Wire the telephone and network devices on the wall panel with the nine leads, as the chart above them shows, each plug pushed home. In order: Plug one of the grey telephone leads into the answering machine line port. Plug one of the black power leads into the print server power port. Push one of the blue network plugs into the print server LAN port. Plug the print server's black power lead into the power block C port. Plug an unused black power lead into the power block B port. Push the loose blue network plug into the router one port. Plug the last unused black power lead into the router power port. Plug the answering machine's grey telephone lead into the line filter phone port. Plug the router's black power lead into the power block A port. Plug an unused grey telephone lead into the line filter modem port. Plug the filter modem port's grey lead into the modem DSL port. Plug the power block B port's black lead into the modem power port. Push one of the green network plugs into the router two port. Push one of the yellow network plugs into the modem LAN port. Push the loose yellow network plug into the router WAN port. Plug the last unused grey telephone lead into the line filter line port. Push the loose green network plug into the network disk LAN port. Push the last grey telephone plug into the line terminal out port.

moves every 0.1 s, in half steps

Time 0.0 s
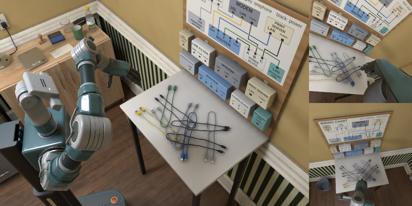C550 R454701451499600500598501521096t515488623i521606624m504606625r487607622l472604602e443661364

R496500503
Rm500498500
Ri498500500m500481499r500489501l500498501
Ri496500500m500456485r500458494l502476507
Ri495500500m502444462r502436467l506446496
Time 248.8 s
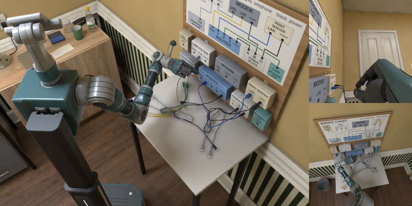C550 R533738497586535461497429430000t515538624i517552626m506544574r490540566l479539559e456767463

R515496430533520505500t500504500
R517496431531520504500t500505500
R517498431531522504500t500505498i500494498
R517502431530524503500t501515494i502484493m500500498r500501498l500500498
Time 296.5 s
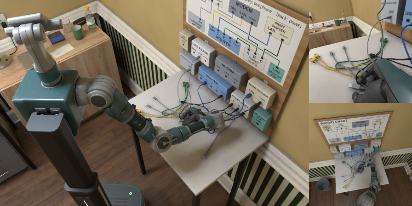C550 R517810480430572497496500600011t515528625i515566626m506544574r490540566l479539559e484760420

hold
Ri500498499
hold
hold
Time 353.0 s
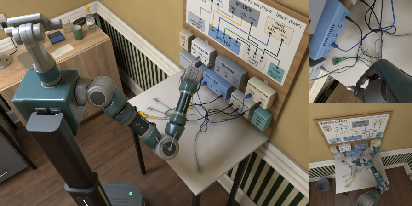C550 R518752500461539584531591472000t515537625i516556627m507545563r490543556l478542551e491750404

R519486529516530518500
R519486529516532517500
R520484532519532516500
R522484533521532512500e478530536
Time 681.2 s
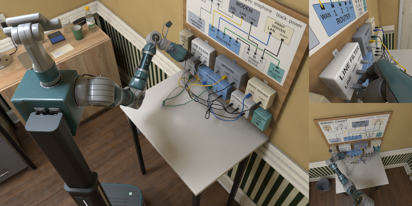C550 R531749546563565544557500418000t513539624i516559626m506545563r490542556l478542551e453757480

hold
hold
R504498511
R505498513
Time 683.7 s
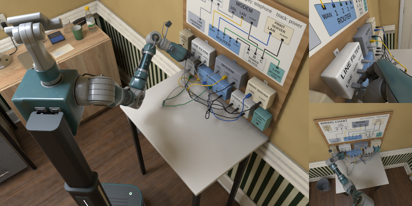C550 R530749546563564544558500418002t514537624i515563626m506545563r490543556l478542551e453758480

Rt500493500i499504499m500499504r500499502l500499503
Rt501493501r500498506
Ri500502500m500499508r500499505l501498506
Ri500499500
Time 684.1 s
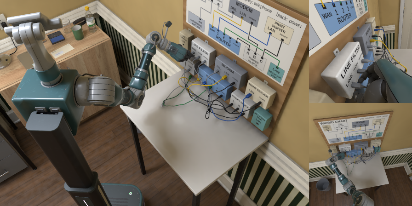C550 R530749546562564544558500418010t515530624i515567625m506543567r490541561l478540554e453758480

R488492492i500498500r500500502l500500503
R475484484m500501503r500500502l500500502
R456476472m500500502r500500502e486512487
R437472464i500499500m500500502r500500502e479516483
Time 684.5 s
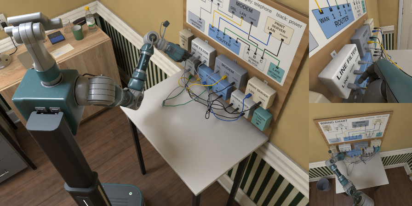C550 R526746544562564544558500418010t515530624i515565625m506543572r490541563l478540558e451759479

R422486463500498500500t500497500i500502500m500500502l501500501e465522477
R412514472499496502500r500500501e453528469
R408544483498494504500r500499501e448530460
R412564494497492501500l500500501
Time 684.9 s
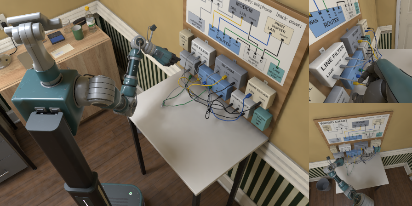C550 R511747538561565546560501420013t515527624i515567625m506543574r490541565l479539559e442765472

R428580503497490501500r500499501e472526451
R446592512496490503500e495522454
R467598518496490503500e502516463
R484602524498488504500e498510472
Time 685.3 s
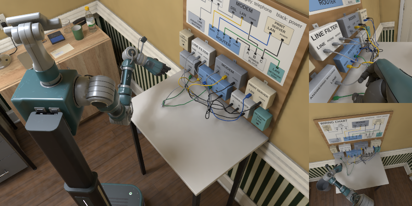C550 R497767540556567548565499424014t515527624i515567625m506543574r490540566l478539560e438770462

R500604529498488504500e507506481
R512602530498488504500e539502487
R526598530498490504500e571496494
R541592530496490503500e584488504
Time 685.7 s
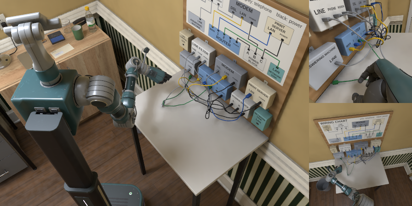C550 R499789547551569552571500430014t515527624i515567625m506543574r490540566l478539560e445770459

R556582531496490503500e567482516
R572568530498492504500e550478526
R580548527499494502500e536476532
R582528523e529474536
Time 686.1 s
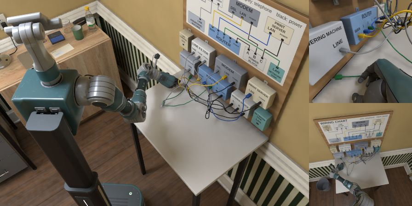C550 R513805553547571553575499434014t515527624i515567625m506543574r490540566l478539560e456766464

R569514517
R556506513
R537500506
hold
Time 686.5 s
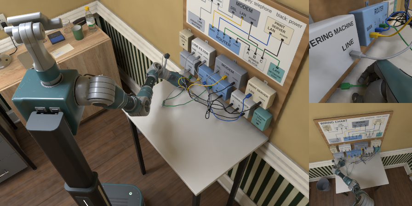C550 R526808557547571553575499434014t515527624i515567625m506543574r490540566l478539560e461762469

hold
R498494499
hold
R505498504500498500500
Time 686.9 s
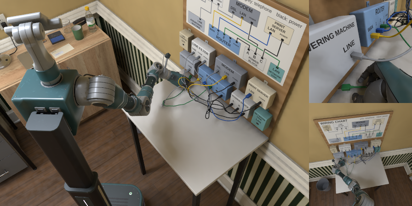C550 R526807557547571553575499434014t515527624i515567625m506543574r490540566l478539560e461762470

R512500512502494501500
R520498518502492501500
R521500521499492502500
R517502519500492500500
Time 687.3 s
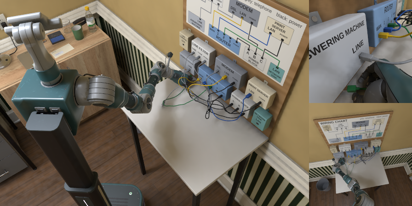C550 R529808560544571555578500437014t515527624i515567625m506543574r490540566l478539560e463759472

R511504514500496500500
R506506505
R500506500
R497508496
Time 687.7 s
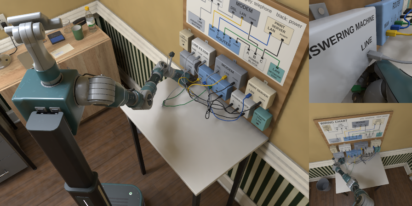C550 R532809563543571556579500439014t515527624i515567625m506543574r490540566l478539560e464757475

R496508498
hold
R498502499
hold
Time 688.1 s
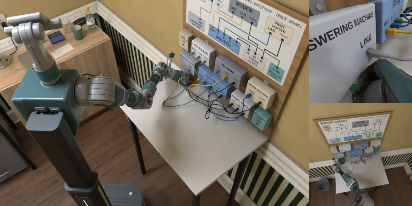C550 R532810563543571556579500439013t515527624i515567625m506543574r490540566l478539560e464757476

Rl501499500
hold
hold
hold
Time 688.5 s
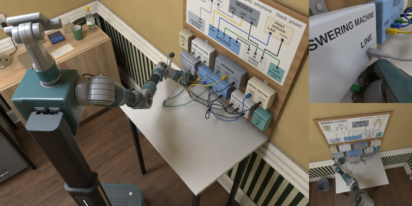C550 R532810563543571556579500439013t515527624i515567625m506543574r490540566l479539560e464756476

R498498499497500496500t499499500
R497496501496500494500
R497496501496500494500
R498496499
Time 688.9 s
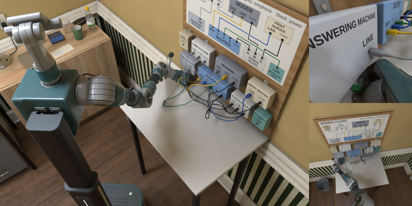C550 R532810563545571555579497439014t515527624i515567625m506543574r490540566l479539560e464756477

R498498499
R498500499
Rt500504500i500495500
R497500496
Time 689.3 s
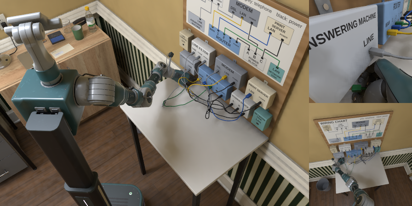C550 R532810564545571554579496439013t515527624i515567625m506543574r490540566l479539560e464756478

Ri500495500
Rt499504500i500495500
Rt499504500i501495500
Rt499504500i501494500
